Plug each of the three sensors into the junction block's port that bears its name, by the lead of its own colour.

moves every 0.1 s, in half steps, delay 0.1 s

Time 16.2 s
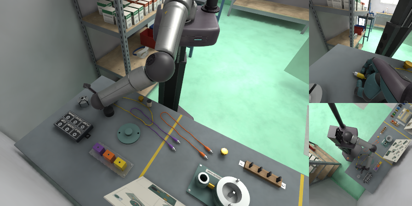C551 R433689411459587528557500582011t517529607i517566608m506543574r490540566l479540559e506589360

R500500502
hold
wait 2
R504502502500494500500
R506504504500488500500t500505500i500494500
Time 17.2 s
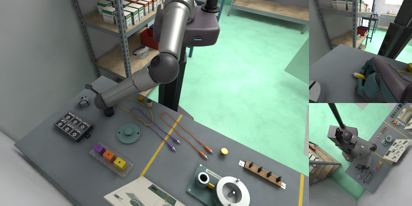C551 R433689411457587526551500586004t518533607i518560608m506543574r490540566l479540559e510590360

Rt500501498i501495497r500500499
Rt501513493i502487492m500500498r500500497l500500498
Rt502521487i504480486m500500497
Rt502519490i502483489m500500497r500500497l500500497
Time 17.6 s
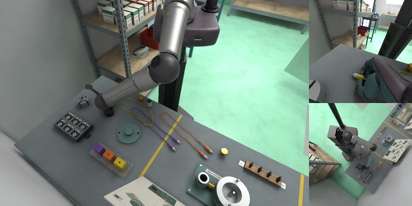C551 R433689411457587525551500586002t518533606i521556607m506543573r490540565l479540559e510590360

Rm500500497r500500497
Rt503520488i503481487m500500497r500500497l501501498
Rt504522486i505479485m500500497r500500497l501501498
Rm500500497r500500497l500501498
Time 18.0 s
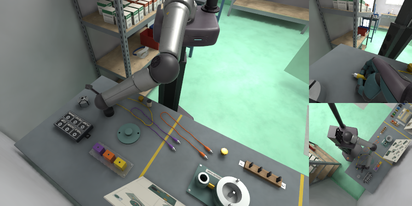C551 R433689411457587525551500586000t517534606i519556607m506543569r490540561l479540556e510590360

Rm500500497l500500498
Rm500500497r500501497l500500498
R504490498498502500500
R508468495498504498500t503522486m500501498l500501498
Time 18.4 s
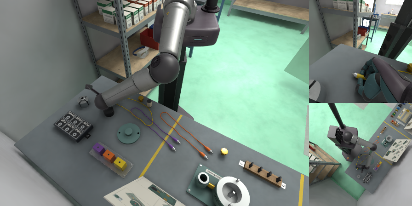C551 R433689411457587525551500586000t517535606i519556607m507543566r490540558l479541553e510590360

R519442483495508492500t503520487i505480486m500501498r499501499
R534420468489512483500t502516490i503484489m500501498r499501498l500501498
R553414447482518473500t502512493i503487492m500501498e486382473
R575418426476524464500r500501499
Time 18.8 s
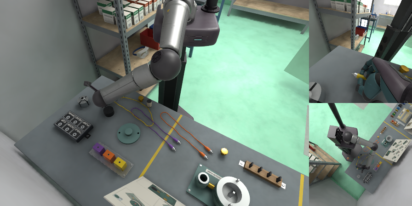C551 R436682408461589524554500584001t517535606i519556607m507545563r490542556l478542551e511583357

R584428409471528458500t502514492i503485491r500502500
R584436399467530456500t502517490i504483489
R575442392463530456500t502519488i504481487m500500501r500501500
R561446392461532457500t503521486i505480485l500500501
